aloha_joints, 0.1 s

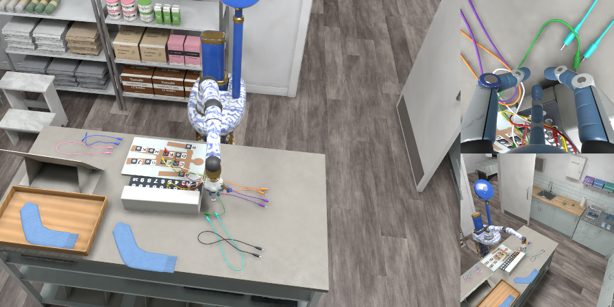R joints -15 63 -12 41 12 77 63, 686 121 69, -1 1 -100, 55 -83 -1, 24, tips 0 -20 146, 18 10 146, -17 10 146. Torso joints 530. Base. Camera 1857 306 1796, -64 -6 -76, -11 99 1
[-0.259, 1.099, -0.212, 0.724, 0.208, 1.338, 1.096, 0.17, 0.000, -0.020, 0.146, 0.018, 0.010, 0.146, -0.017, 0.010, 0.146, 0.530, 0.000, 0.000, 0.000]

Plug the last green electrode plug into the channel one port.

[-0.314, 1.130, -0.251, 0.593, 0.170, 1.415, 1.188, 0.18, 0.000, -0.021, 0.146, 0.018, 0.011, 0.146, -0.017, 0.010, 0.147, 0.530, 0.000, 0.000, 0.000]
